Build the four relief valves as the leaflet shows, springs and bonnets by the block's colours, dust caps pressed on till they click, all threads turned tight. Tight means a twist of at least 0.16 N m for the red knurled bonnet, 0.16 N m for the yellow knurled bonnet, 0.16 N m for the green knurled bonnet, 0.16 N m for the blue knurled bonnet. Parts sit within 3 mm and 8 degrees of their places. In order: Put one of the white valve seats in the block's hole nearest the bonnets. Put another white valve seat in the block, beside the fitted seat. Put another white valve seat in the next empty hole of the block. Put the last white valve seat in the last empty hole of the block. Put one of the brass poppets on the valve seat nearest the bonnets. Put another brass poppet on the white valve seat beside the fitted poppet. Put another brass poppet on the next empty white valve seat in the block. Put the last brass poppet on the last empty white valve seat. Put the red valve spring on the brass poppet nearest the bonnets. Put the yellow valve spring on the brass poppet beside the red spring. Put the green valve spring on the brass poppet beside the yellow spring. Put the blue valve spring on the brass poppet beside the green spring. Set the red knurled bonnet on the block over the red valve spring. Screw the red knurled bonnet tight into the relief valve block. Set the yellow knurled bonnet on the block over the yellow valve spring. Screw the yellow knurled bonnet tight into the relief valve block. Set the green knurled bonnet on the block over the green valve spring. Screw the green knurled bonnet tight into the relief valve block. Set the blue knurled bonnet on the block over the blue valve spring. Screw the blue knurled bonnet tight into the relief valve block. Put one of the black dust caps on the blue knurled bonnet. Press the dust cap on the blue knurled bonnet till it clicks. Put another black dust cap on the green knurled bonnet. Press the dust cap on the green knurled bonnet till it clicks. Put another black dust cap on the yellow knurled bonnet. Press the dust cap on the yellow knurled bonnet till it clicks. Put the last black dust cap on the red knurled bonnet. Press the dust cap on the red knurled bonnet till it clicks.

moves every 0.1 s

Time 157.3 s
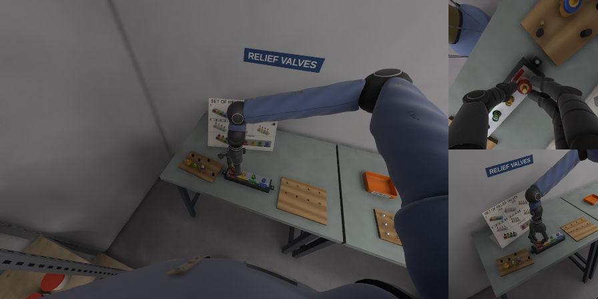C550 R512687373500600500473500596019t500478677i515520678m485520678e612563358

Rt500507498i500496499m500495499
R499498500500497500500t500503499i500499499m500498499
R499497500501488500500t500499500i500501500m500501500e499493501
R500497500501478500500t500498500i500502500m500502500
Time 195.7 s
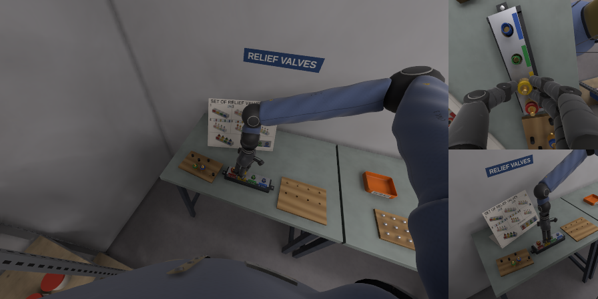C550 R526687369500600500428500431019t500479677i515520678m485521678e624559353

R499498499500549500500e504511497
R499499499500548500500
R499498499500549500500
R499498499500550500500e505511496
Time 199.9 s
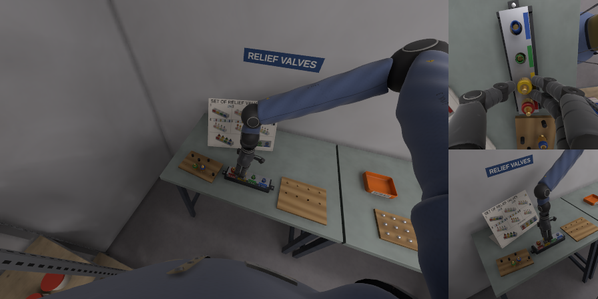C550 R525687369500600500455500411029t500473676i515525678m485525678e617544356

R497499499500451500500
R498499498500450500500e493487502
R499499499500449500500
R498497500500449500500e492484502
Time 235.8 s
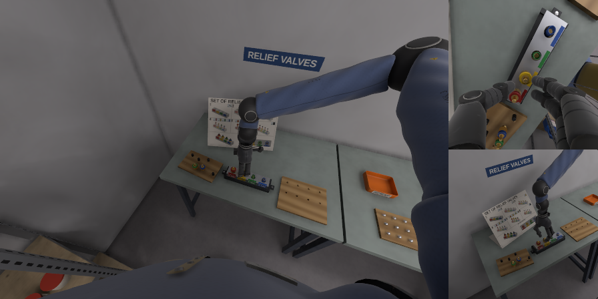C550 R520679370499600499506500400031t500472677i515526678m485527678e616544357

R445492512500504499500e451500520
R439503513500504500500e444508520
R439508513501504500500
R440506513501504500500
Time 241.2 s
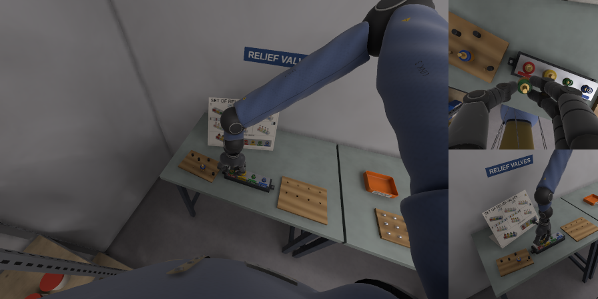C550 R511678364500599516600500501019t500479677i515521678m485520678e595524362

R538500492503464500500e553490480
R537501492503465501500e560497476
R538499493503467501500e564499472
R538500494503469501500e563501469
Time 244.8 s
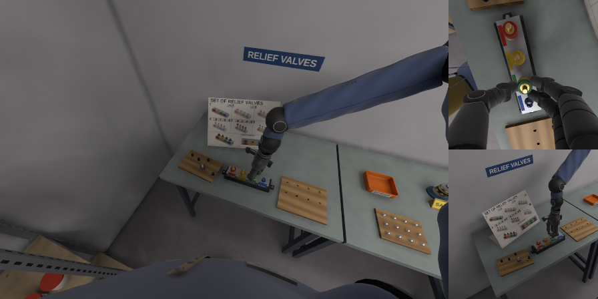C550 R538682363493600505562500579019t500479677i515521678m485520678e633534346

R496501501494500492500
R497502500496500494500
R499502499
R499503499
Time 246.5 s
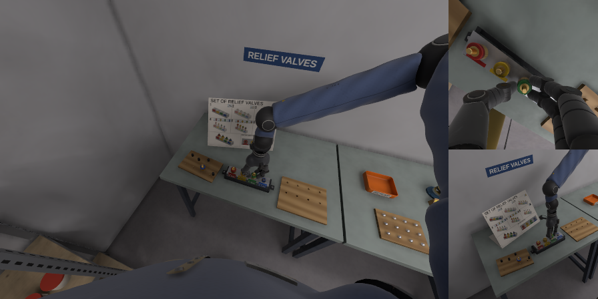C550 R537685364500600500599500514019t500478677i515520678m485519678e627540351

R499500500500550500500
R500500500500550500500e508515496
R500500500500550500500
R500500500500550500500e507513496
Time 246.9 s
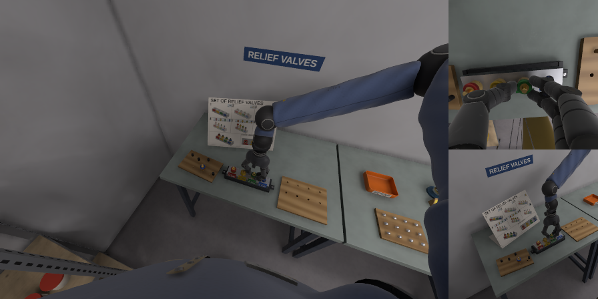C550 R537685364500600500583500444019t500478677i515520678m485519678e630545350

R500500500500549500500
R500499499500550500500
R501500499500550500500e509513496
R501500499501550500500
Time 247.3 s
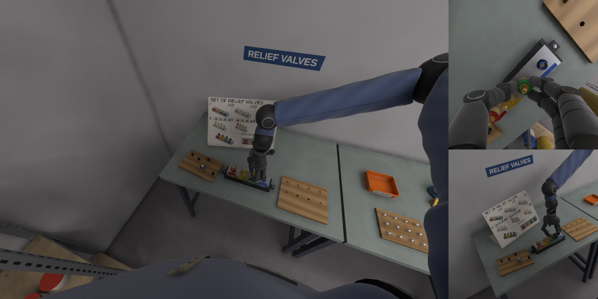C550 R538685364500600500525500403019t500478677i515520678m485519678e632550348

R501500499501549500500e507510496
R500500498500549501500t500511496m500493498
R500499498500549501500
R500499498500550500500
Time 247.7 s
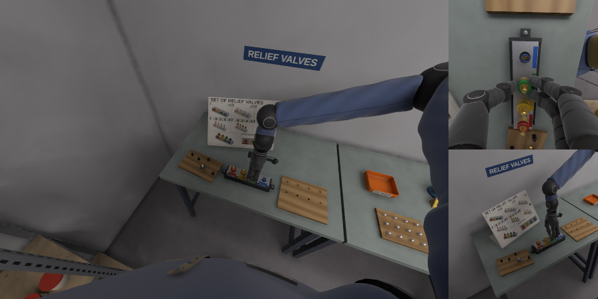C550 R538684365499600501454500411019t500478677i515520678m485519678e635554346

R500500498500550500500e503510497
R500499498500549500500
R499499498500549500500
R499500497500549501500e505513495
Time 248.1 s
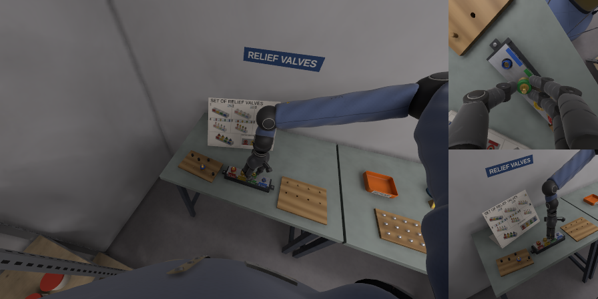C550 R538686364500600500406500465019t500478677i515520678m485519678e636559345

R499499498500549501500
R499499498500549500500
R499499498500550500500e503510497
R498499498500549500500
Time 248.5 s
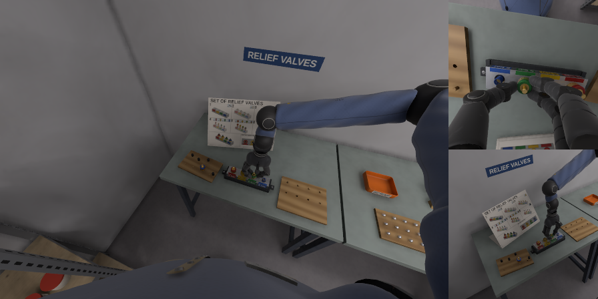C550 R538686364500600500407500537019t500478677i515520678m485519678e637563344

R498499498500549501500
R498499498500550501500e505510495
R498499498500549501500
R498499499500545500500e501498500
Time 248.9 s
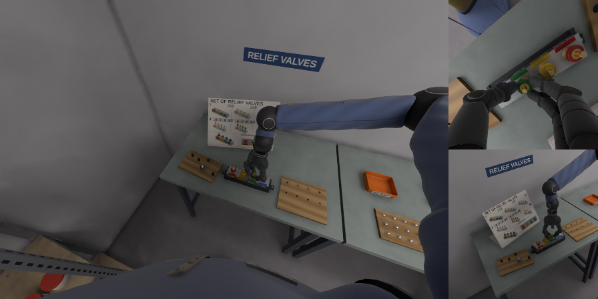C550 R538686364500600500454500589019t500478677i515520678m485519678e638568343

R498499499500538500500e496478506
R498499499500528500500e493471508
R498499500500514500500
hold
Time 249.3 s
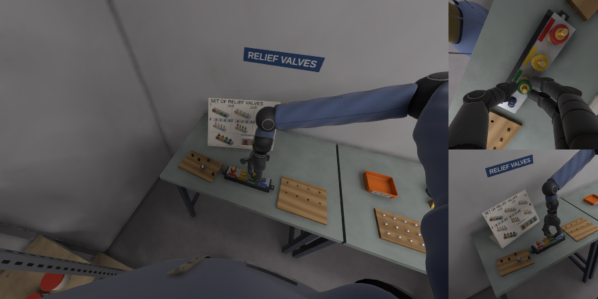C550 R538686364500600500486500599019t500478677i515520678m485519678e636559346

hold
R499498499t500508497i500495499m500494498
R499497499500497500500t500503499i500498500m500498500
R499495500500488500500t500499500i500501500m500501500
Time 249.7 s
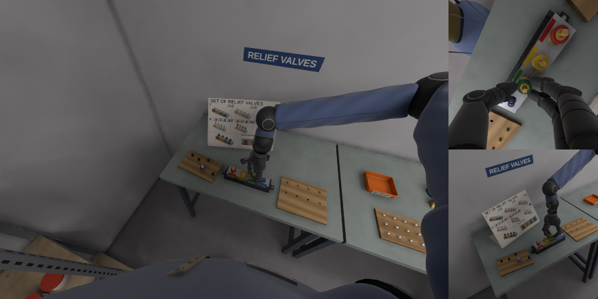C550 R538686363500600500482500598020t500478677i515521678m485520679e636559345

R499494500500477500500t500498500i500502500m500502500e500492500
R499495499500466500500t500497500i500503500m500503500e499488501
R499498499500457499500i500503500m500503500e498490502
R499500500500452499500i500501500
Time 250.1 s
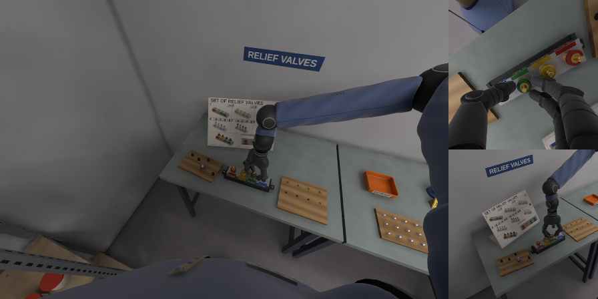C550 R538684364500600500434500575027t500474677i515524678m485523679e635555346

R499500500500451499500m500503500e500493501
R500499499500451500500i500500499
R499498500500451500500e498488502
R500499500500452499500i500501500m500500499
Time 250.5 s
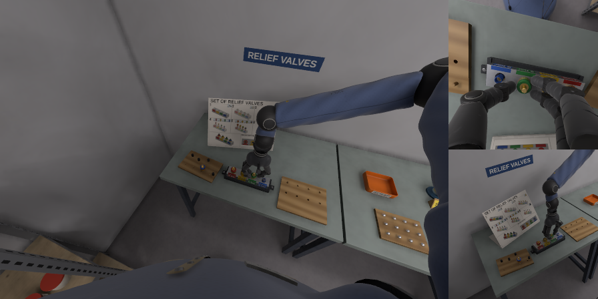C550 R538685364500600500401500512028t500474677i515524678m485525679e633551347

R499498500500452499500
R499499499500452499500e497489502
R498500500500451500500
R498500500500451500500
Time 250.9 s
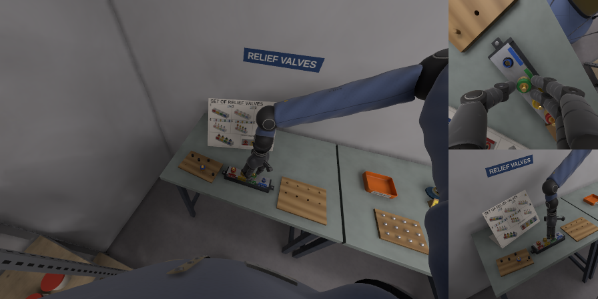C550 R538686364500600500417500444028t500474677i515525678m485525678e631547349

R499501499500451499500e494491503
R498500500501452500500
R498500500500452500500e496488502
R498500499500452499500
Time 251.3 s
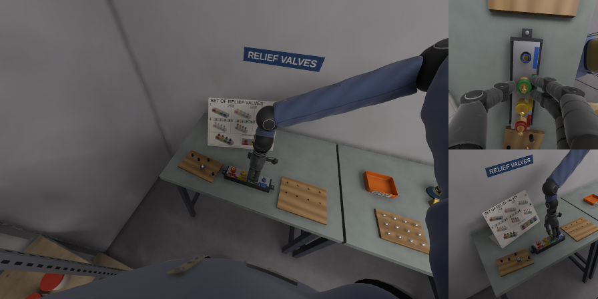C550 R538686365500600500475500403028t500474677i515525678m485525678e629542350

R498499499500451499500
R497499499500451500500e495488502
R499497499500451500500
R499496498501450500500
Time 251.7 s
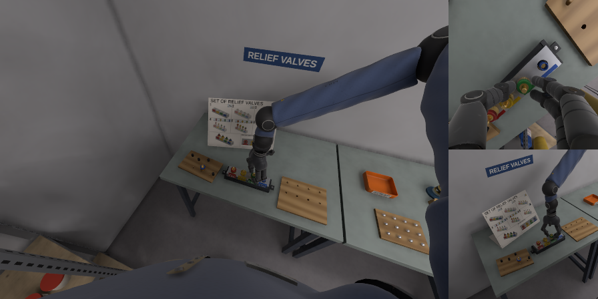C550 R538686364500600500545500411028t500474677i515525678m485525678e625536351

R498497498501449499500e494487502
R498498498500449499500
R498498499500450499500e490486503
R498498499500450500500
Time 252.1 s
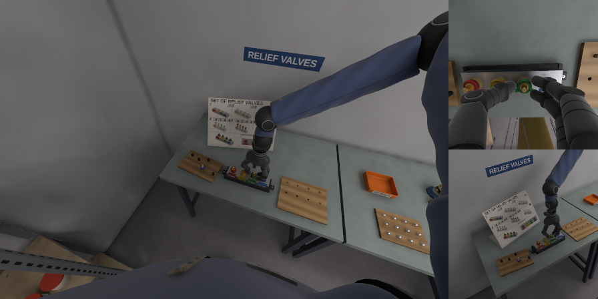C550 R537685364500600500594500466028t500474677i515525678m485525678e621530353

R499499498500449500500e491487502
R499500498500450500500
R499500498500451499500
R499500498500451499500e489489503
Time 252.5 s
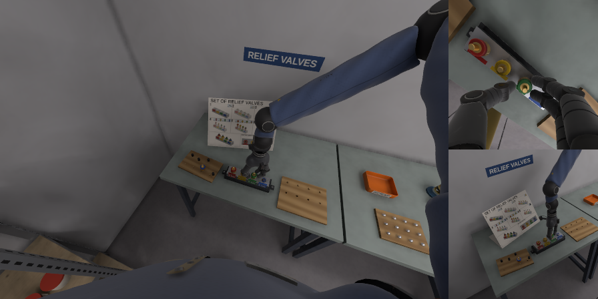C550 R537685364500600500592500538028t500474677i515525678m485525678e616525354

R499500499500450500500
R500500498500455500500e502501499
R500499499500463500500e519520495
R500499499500476500500e520525495
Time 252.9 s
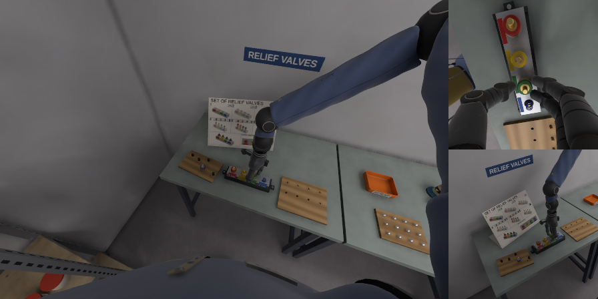C550 R538686364500600500554500584028t500474677i515525678m485525678e617525354

R500500499500489500500
hold
hold
hold
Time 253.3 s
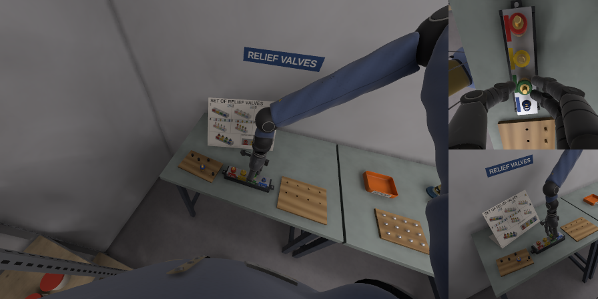C550 R538686364500600500549500587028t500474677i515525678m485525678e619528353

hold
R500499499500501500500t500506500i500495500m500496500e506508498
R500499499500502500500e510513497
R499499499500503500500t500506500i500495500m500496500e513515496
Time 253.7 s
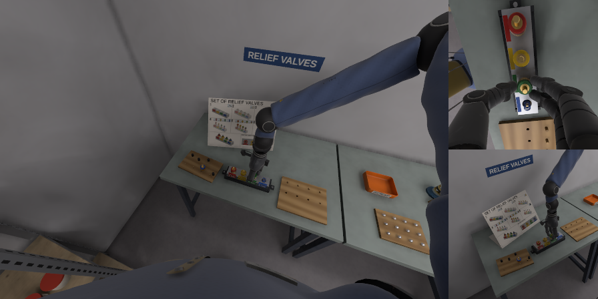C550 R538686364500600500551500586022t500478677i515522678m485522678e621530353

R499498499501506500500t500501499i500500499m500495500e511514496
R499499499500516500500t500505498i500498499m500498499
R498499500500528500500t500508497i500495498m500496498
R498499500500538500500t500512496i500491498m500494498
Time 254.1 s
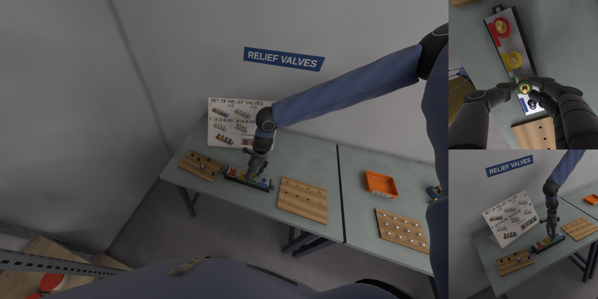C550 R537686364500600500574500567020t500479677i515521678m485521678e624535352

R499499500500545500500m500494498
R499498500500548500500
R499499500500549500500m500494498e507513497
R500499500500549500500
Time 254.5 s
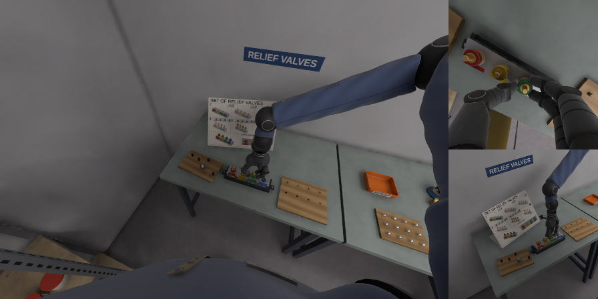C550 R537686364500600500600500502019t500479677i515521678m485521678e627541350

R500498500500549500500
R500499500500548500500e506512497
R500499499500548500500
R500498499500548500500
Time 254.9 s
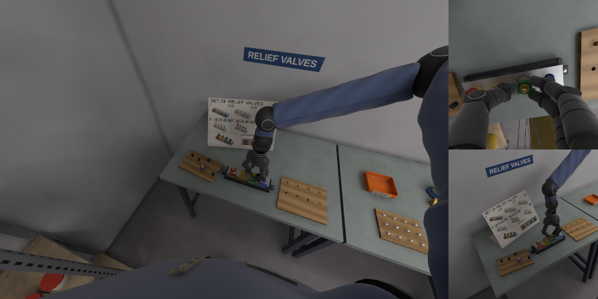C550 R537686364500600500577500436019t500479677i515520678m485521678e630546349

R500499499500549500500
R500499499500549500500
R500498498500549500500e507509497
R500499498500549500500
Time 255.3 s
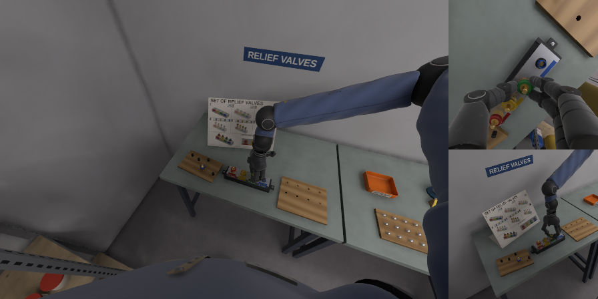C550 R538686365500600500515500401019t500479677i515520678m485521678e632551348

R500499498500547500500
R500498498500545501500e507508495
R500499498500546501500e503498498
R499499498500547500500
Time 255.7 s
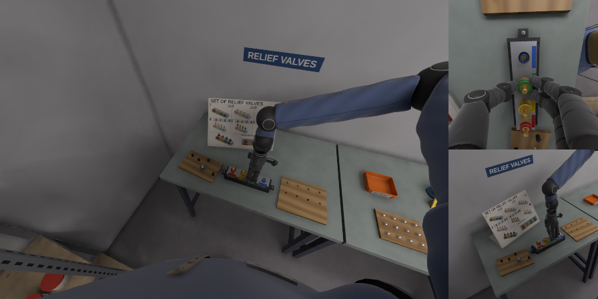C550 R538687365500600500449500414019t500479677i515520678m485521678e634554347

R499498497500548500500
R499499497500549500500e506512496
R499499498500548501500
R499498498500541500500
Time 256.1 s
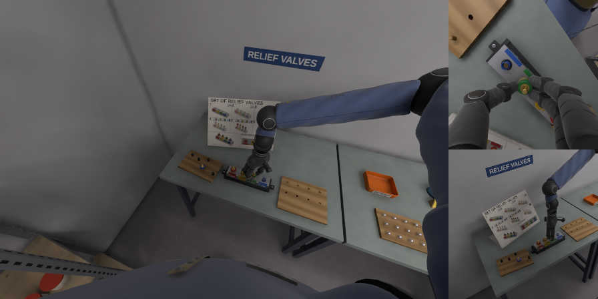C550 R538686364500600500406500467019t500479677i515521678m485521678e636557346

R498498498500532500500e502506498
R498499498500518500500
hold
R498498499500501500500
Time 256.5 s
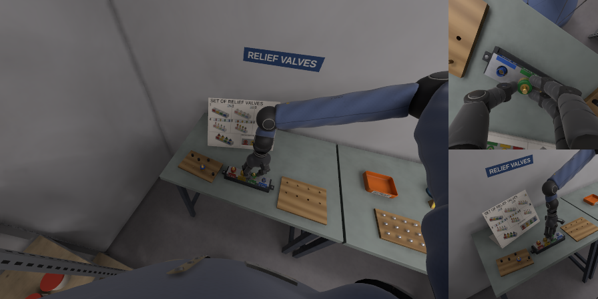C550 R538686364500600500401500489019t500479677i515520678m485521678e636559345

hold
hold
R498496499500499500500t500508497i500494498m500496499
R498494499500497500500t500503499i500498499m500499499
R498494499500488500500t500499500i500501500m500501500
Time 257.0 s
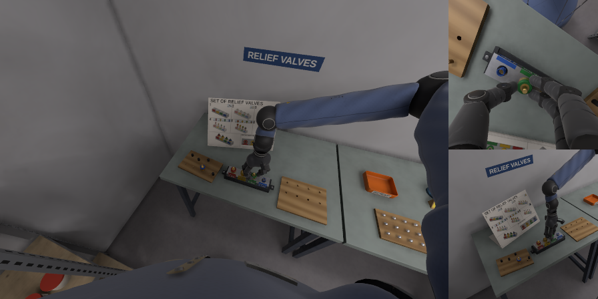C550 R538686364500600500401500488020t500478677i515521678m485521678e636559345

R498494499500477500500t500498500i500502500m500502500
R498497499501466500500t500497500i500503500m500503500e498492501
R498500500501457499500i500503500m500503500
R499501500500453499500m500501500
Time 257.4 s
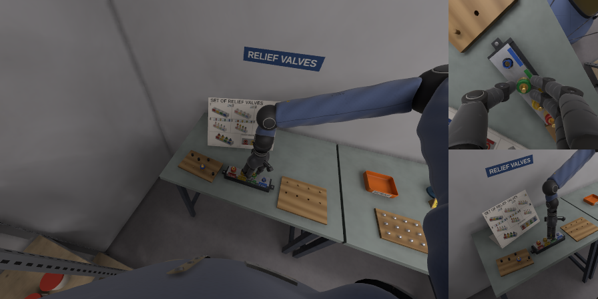C550 R538684364500600501417500444026t500475677i515524678m485524678e635555346

R499501500500451499500t500499499e498491502
R499502499500450500500t500499499
R498500499500450500500
R498499499500451499500
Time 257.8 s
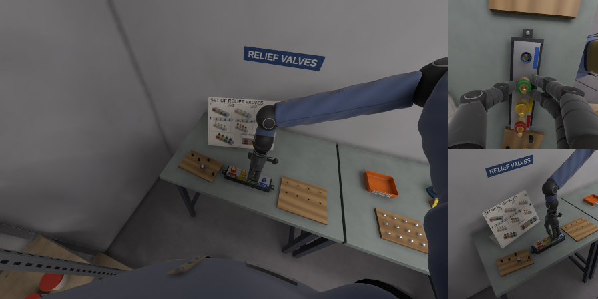C550 R538685364500600500476500403028t500474677i515525678m485524678e633551347

R498498499500451499500m500501500e494488504
R498498499500450499500
R498497499500450500500e496486502
R498497498500450500500
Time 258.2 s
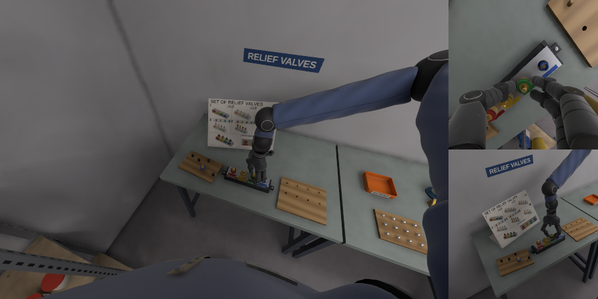C550 R538686364500600500547500412029t500473676i515525678m485525678e630547349

R499495499500451500500
R499497499500450500500e495487502
R499499498500450499500
R498499499501450500500
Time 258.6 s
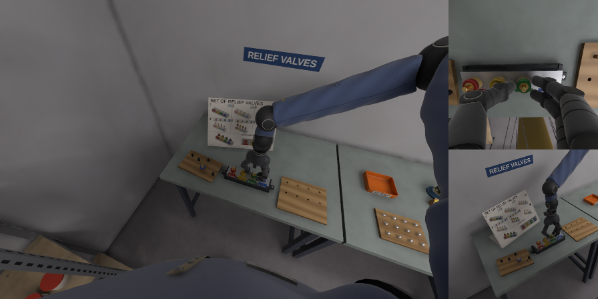C550 R537685364500600500594500467029t500473676i515525678m485525678e627540351

R498499499500451500500e494490502
R499500498500451499500
R499500498500450499500
R499501498500450500500e494489502
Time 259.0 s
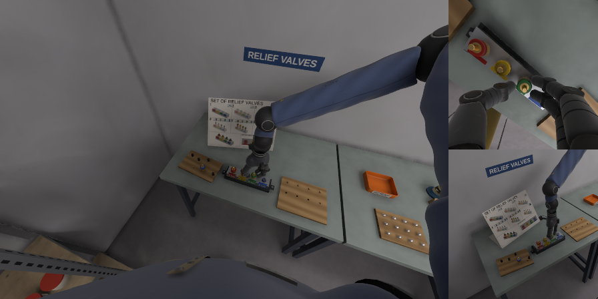C550 R537685364500600500592500539029t500473676i515525678m485525678e624535352

R499501499500452500500e497493501
R499500499500459500500e508507497
R500499499500469500500
R501499499500483500500
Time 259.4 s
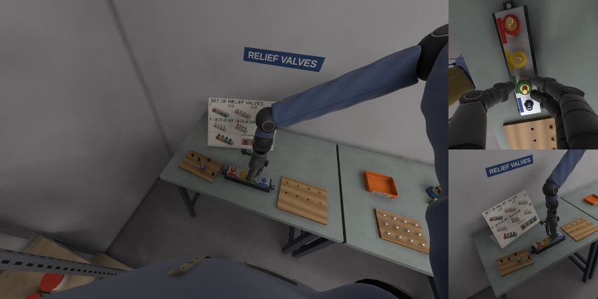C550 R538686364500600500554500584029t500473676i515525678m485525678e624535352

hold
hold
Rt500501500i500498499
Rt500505500i500494499m500496500
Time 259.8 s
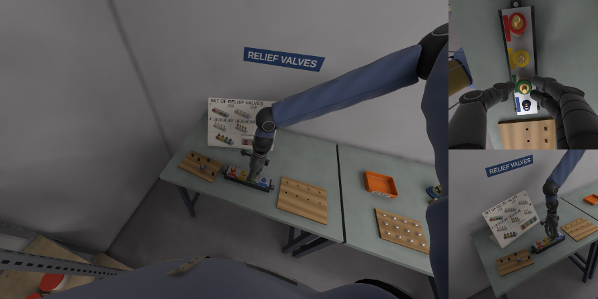C550 R538686364500600500550500587028t500474676i515524678m485525678e624535352

R499499499500501500500
R499499499500503500500t500505500m500496500
R499499499500506500500t500499500i500501500m500496500
R498499499500516500500t500501499i500499500m500499500
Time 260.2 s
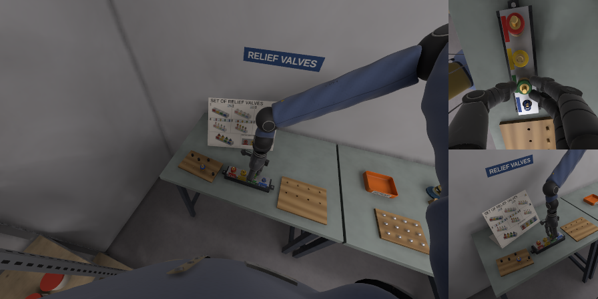C550 R538686364499600500554501584022t500477677i515521678m485522678e625535352

R498499499500528500500t500505498i500497499m500497499
R498499499500539500500t500509497i500494498m500495498
R499499500500546500500t500510497i500492498m500492497
R499498500500549500500
